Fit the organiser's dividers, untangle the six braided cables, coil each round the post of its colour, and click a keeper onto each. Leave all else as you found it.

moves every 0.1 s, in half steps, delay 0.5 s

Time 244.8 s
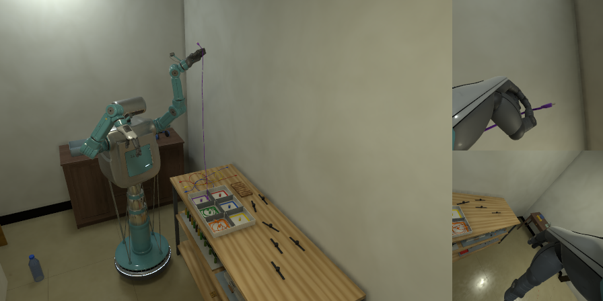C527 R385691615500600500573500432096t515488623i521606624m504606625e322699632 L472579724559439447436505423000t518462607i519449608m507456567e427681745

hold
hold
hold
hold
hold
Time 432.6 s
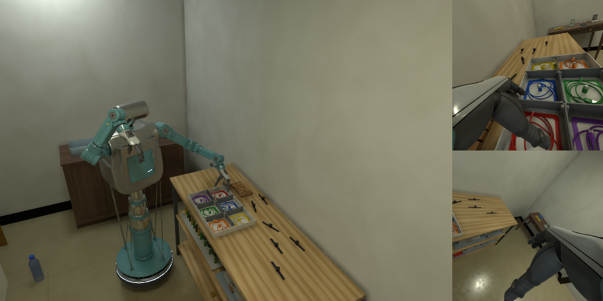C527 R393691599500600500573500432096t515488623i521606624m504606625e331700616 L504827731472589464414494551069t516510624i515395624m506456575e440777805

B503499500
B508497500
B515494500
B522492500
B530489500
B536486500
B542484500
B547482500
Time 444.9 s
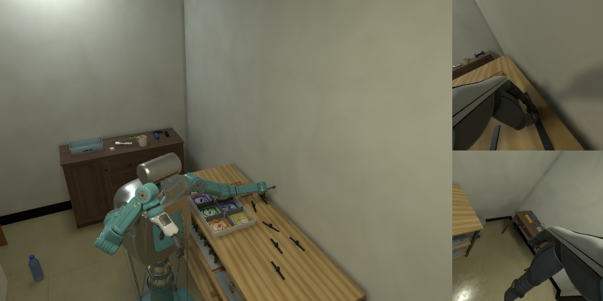C527 R456716470500600500573500432096t515488623i521606624m504606625e393724483 L581846730532594513538500408006t515467624i516437625m507456569e505799679

L500466500m500499498
L502442501
L500430500
L500434500
L500452500e502484513
L499474502e501488510
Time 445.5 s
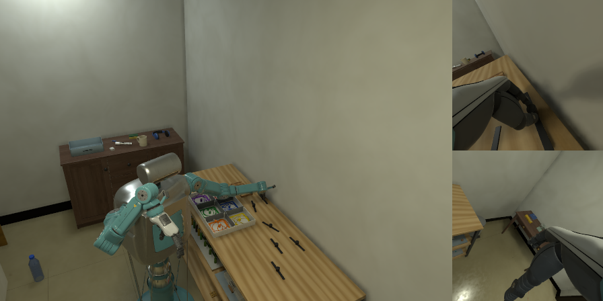C527 R456716470500600500573500432096t515488623i521606624m504606625e393724483 L582844730532594513538500408006t515467624i516437625m507456564e505799679

hold
L500500500
hold
hold
B502499502
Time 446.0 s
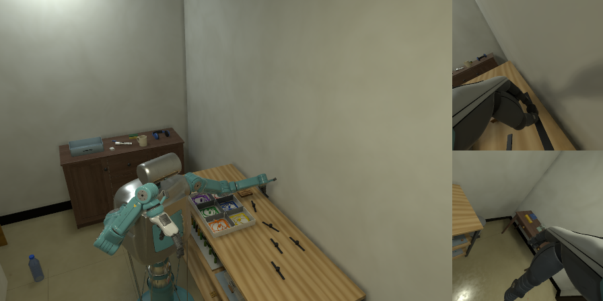C527 R456716470500600500573500432096t515488623i521606624m504606625e393724483 L582829730532594513538500408006t515467624i516437625m507455564e505796682

B508495508
B517489518
B526483527
B535478535
B542474542
B548471548
B553469553
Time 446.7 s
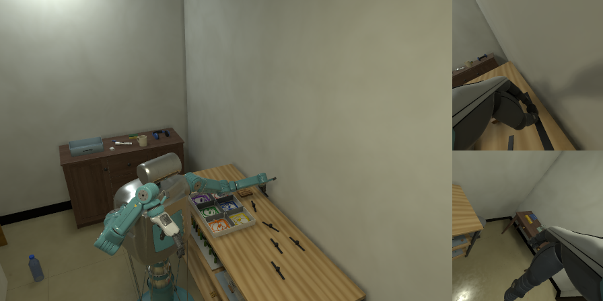C527 R457716470500600500574500432096t515488623i521606624m504606625e394724481 L581829730532594513539500408006t515467624i516437625m507455564e505795682

B556467556
B558466557
B557466557
B556468556
B552470553
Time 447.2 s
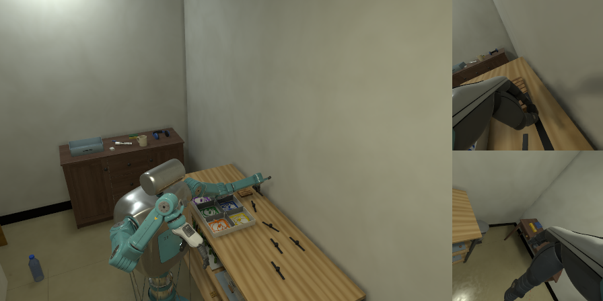C527 R482716456500600500582500443096t515488623i521606624m504606625e418724459 L568829731530594518552500414006t515467624i516437625m507455564e500795673

B548472548
B541475542
B534479535
B526483527
B517489518
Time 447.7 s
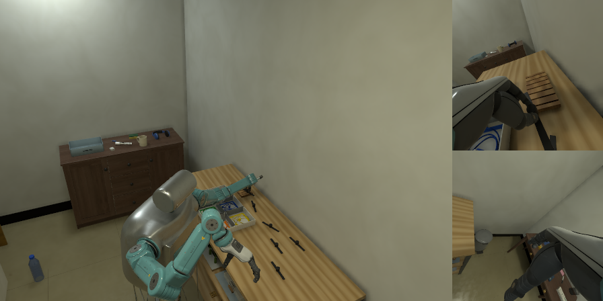C527 R525716441500600500593500462096t515488623i521606624m504606625e461724431 L549829728525594524569500427006t515467624i516437625m507455564e495795657

B508495508
hold
hold
hold
hold
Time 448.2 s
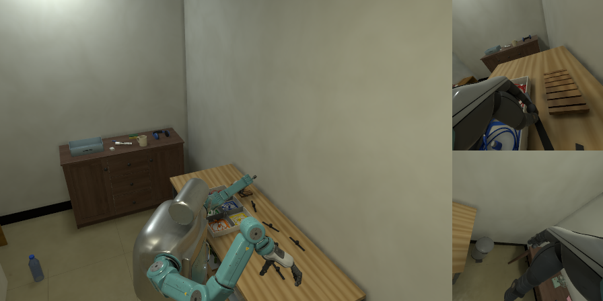C527 R555717436500600500597500476096t515488623i521606624m504606625e494724417 L537829724521594527579500438006t515467624i516437625m507455564e493795646

hold
hold
L473500509500510500500
L445500520500524500500
L407498532500538500500
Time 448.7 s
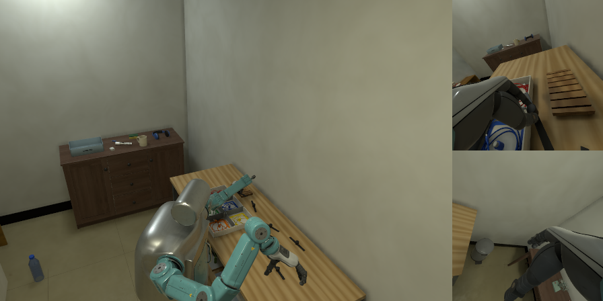C527 R558716437500600500597500478096t515488623i521606624m504606625e497724416 L536829724521594527580500439006t515467624i516437625m507455564e493795645

L386496540500548500500
L381498544500550500500
L393504540502544501500e408500493
L418514530502534501500
L444522519502522501500
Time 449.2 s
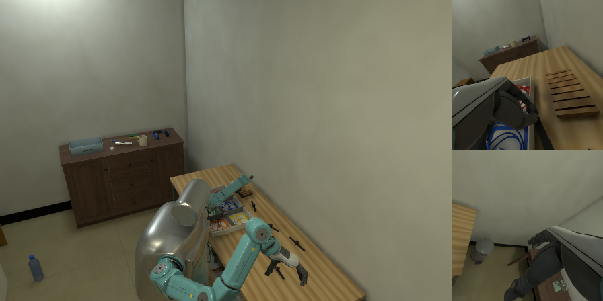C527 R558716436500600500597500478096t515488623i521606624m504606625e497724416 L529829726524594525572500431006t515467624i516437625m507455564e482798645

L472526511500512500500
L491524504
L498518499
L501510498
L500506500
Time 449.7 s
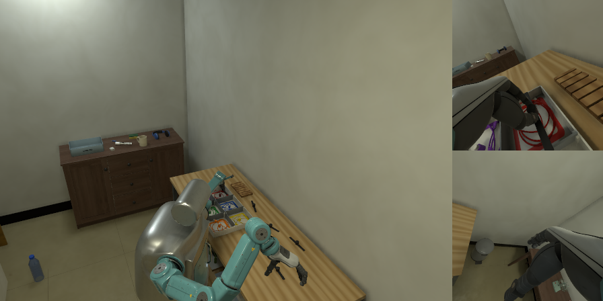C527 R558716437500600500597500478096t515488623i521606624m504606625e497724416 L504830734531594515544500410006t515467624i516437625m507455564e463800643

hold
hold
hold
L500500500502500501500
L501504498504500505500
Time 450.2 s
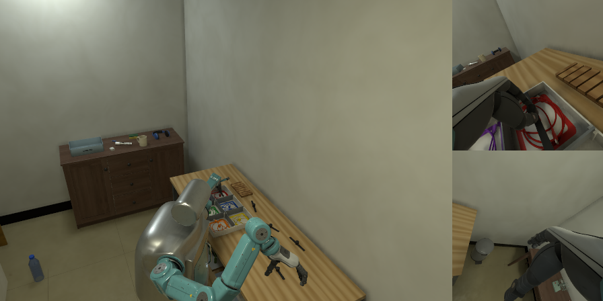C527 R558716437500600500597500478096t515488623i521606624m504606625e497724416 L500835735532594513539500408006t515467624i516437625m507455564e461801641

L502508497507500511500
L502510497
L503512499
L500512500
L500512500
L500514500
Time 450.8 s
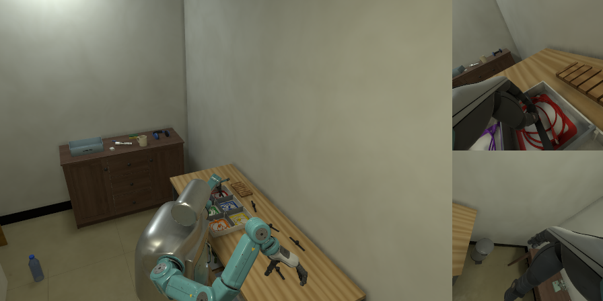C527 R558716437500600500597500478096t515488623i521606624m504606625e497724416 L500836735528595516539504408006t515467624i516437625m507455564e461801641

L500516500t503483494i502519493m500500499
L501514498
L501512498
hold
L500512500
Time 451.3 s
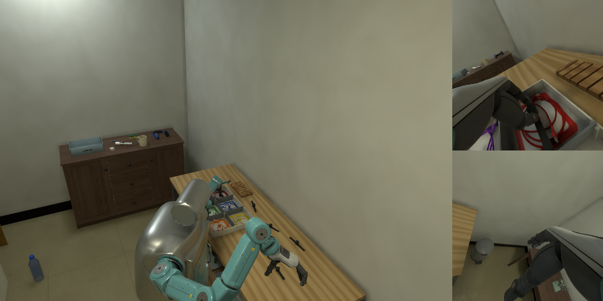C527 R558716436500600500597500478096t515488623i521606624m504606625e497724416 L501838735527595517539505408006t515467624i516436625m507455564e462802640

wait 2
L501514498
L501518498
L501522498
L500526500t502485495
L500526500
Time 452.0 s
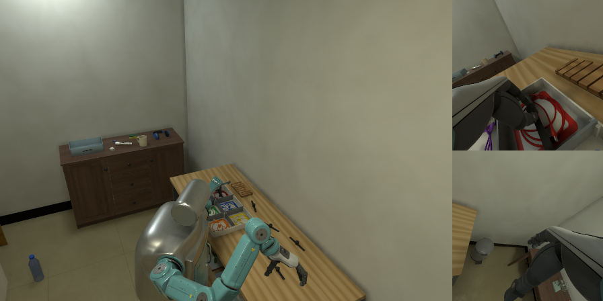C527 R558716436500600500597500478096t515488623i521606624m504606625e497724416 L500840735527595517538506408006t516466624i515436625m507455563e462802640

Lt501483494i503519493
hold
hold
L500526500
L500524500499500502500t501487496i502515496
L500522500t500496499i501505499
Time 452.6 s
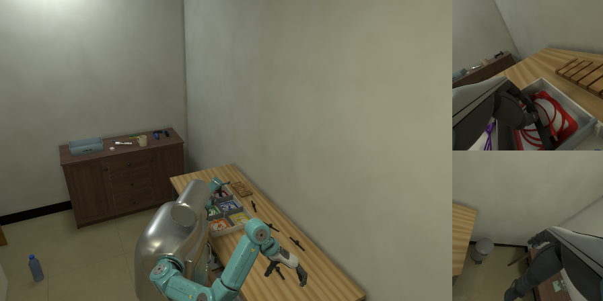C527 R558717436500600500597500478096t515488623i521606624m504606625e497724416 L501840735527595517538506408006t516466623i515435625m507455563e462803640

L500518500t500501500i500499500
L500510500t500502500i500499500
L500500500t500501501i500501500
L500484500t500502501i500501500
L503468499t500505500i500497499
L512454496t500511500i500494499m500501505
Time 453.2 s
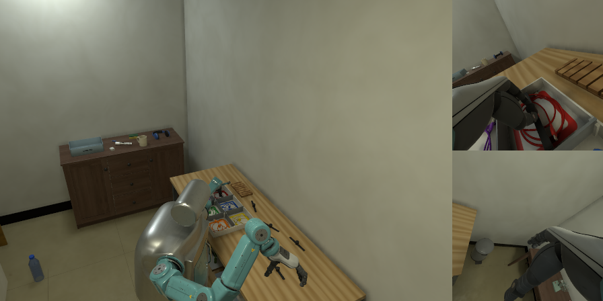C527 R558717436500600500597500478096t515488623i521606624m504606625e497724416 L501840735527595517538506408006t516465623i515434625m507455563e462803640

L522452490500502500500t500509501m500502507
L548458480498506499500i501499501m500502508
L571470469498508499500m499500506e516494508
L597482456498512496500t500501500i500502500m499499504
L613494450498514496500
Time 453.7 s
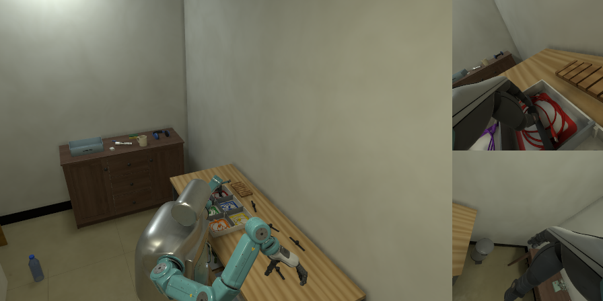C527 R558716437500600500597500478096t515488623i521606624m504606625e497724416 L502835735526595517538506408014t515471623i515430625m507456564e462802641

L621500445497514498500m500500502
L623502444497514498500m500500501
L623502444498516496500e555494506
L620502447498514496500e555490506
L605510452498512496500e553492502
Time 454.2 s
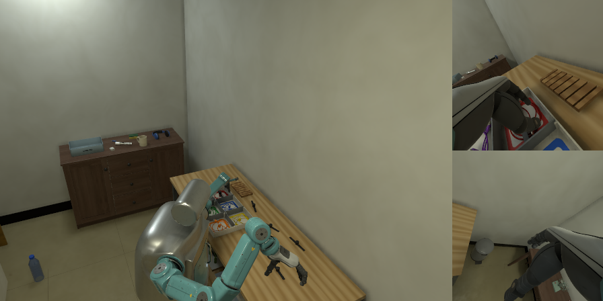C527 R558716437500600500597500478096t515488623i521606624m504606625e497724416 L519828727529595514532504405019t515477624i515429625m506457573e465801642

L588520460497512498500
L562532472
L539540482498506499500
L520540491
L507534497
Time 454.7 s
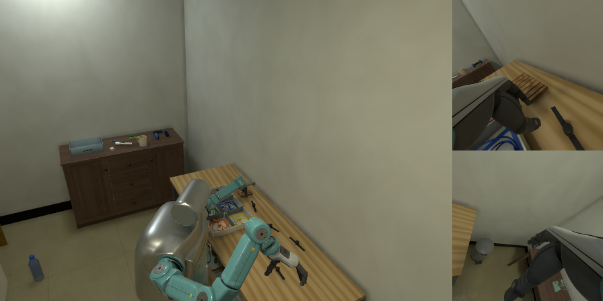C527 R558716437500600500597500478096t515488623i521606624m504606625e497724416 L550828714532594508520502402020t515478624i515429625m506457574e480800643

L498522499
L498512499
L499506502
hold
hold
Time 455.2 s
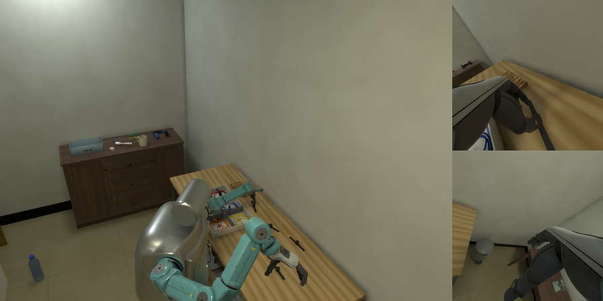C527 R558716437500600500597500478096t515488623i521606624m504606625e497724416 L562837708533594505515500401020t515478624i515429625m506457574e488801642

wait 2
L500510500
L500520500
L498524499
L498522499
L500520500
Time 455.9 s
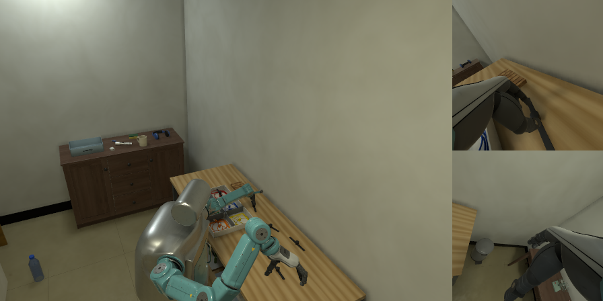C527 R558716437500600500597500478096t515488623i521606624m504606625e497724416 L562840708533594505515500401020t515478624i515429625m506457574e488802641

L500518500
hold
hold
L500500500
Lt500495500i500504500
